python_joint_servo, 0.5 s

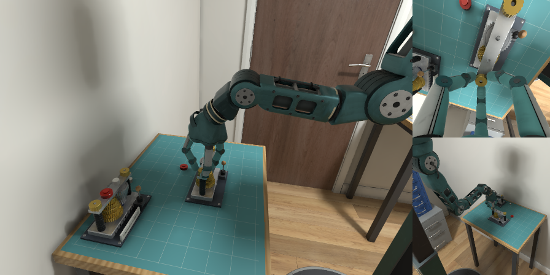R joints -3 12 86 -12 -54 -161, 536 10 106, 8 1 -100, -98 20 -8, 25, tips 0 -20 152, 18 11 152, -17 10 152. Torso joints 824. Base. Camera 439 497 461, 16 -87 -47, -98 -20 3
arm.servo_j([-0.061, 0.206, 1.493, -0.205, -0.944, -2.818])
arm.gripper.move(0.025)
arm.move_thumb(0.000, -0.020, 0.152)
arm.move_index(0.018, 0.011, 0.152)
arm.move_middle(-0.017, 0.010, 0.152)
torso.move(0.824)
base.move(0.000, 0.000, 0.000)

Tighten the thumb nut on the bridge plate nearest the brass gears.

arm.servo_j([-0.179, 0.362, 1.271, -0.698, -1.420, -1.720])
arm.gripper.move(0.004)
arm.move_thumb(0.000, -0.010, 0.149)
arm.move_index(0.006, 0.003, 0.147)
arm.move_middle(-0.004, 0.003, 0.146)
